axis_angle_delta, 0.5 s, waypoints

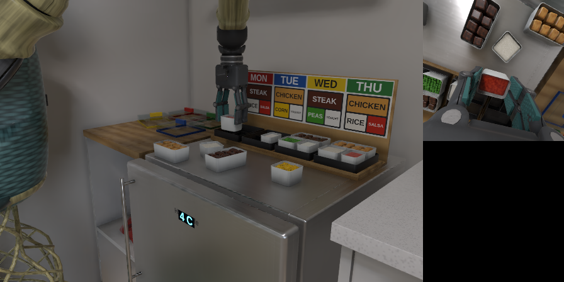R 669 -141 111, 1 0 -100, -26 97 0, 56. Base. Camera 76 -925 315, 53 80 -27, 83 -56 -1

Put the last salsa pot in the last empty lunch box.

position: 3.3 2.5 0.0; rotation: -0.01 0.00 1.00 33.3; gripper: 5.4
base: 0.0 0.0 0.0
